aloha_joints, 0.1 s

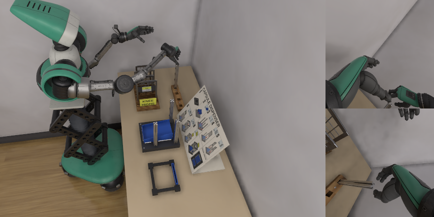R joints 78 -2 -50 47 65 -61 -65, 669 95 259, 53 1 -85, 0 100 1, 30, tips 15 24 124, 23 69 125, 6 70 125, -10 40 66, -21 39 59. L joints -1 6 14 138 22 -38 66, 499 252 374, 80 -59 -5, -58 -76 -29, 96, tips 15 12 123, 21 -106 124, 4 -106 125, -13 -107 122, -28 -104 102. Torso joints 318. Base. Camera 332 -1114 1209, 14 65 -75, 98 -18 3
[-0.018, 0.098, 0.240, 2.412, 0.377, -0.661, 1.148, 1.00, 0.015, 0.012, 0.123, 0.021, -0.106, 0.124, 0.004, -0.106, 0.125, -0.013, -0.107, 0.122, -0.028, -0.104, 0.102, 1.358, -0.036, -0.877, 0.820, 1.135, -1.060, -1.139, 0.31, 0.015, 0.024, 0.124, 0.023, 0.069, 0.125, 0.006, 0.070, 0.125, -0.010, 0.040, 0.066, -0.021, 0.039, 0.059, 0.318, 0.000, 0.000, 0.000]

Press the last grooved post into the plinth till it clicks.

[-0.020, 0.099, 0.240, 2.411, 0.378, -0.659, 1.147, 1.00, 0.015, 0.012, 0.123, 0.021, -0.106, 0.124, 0.004, -0.106, 0.125, -0.013, -0.107, 0.122, -0.028, -0.104, 0.102, 1.354, -0.031, -0.879, 0.826, 1.139, -1.056, -1.139, 0.31, 0.015, 0.024, 0.124, 0.023, 0.069, 0.125, 0.006, 0.070, 0.125, -0.010, 0.040, 0.066, -0.021, 0.040, 0.059, 0.318, 0.000, 0.000, 0.000]
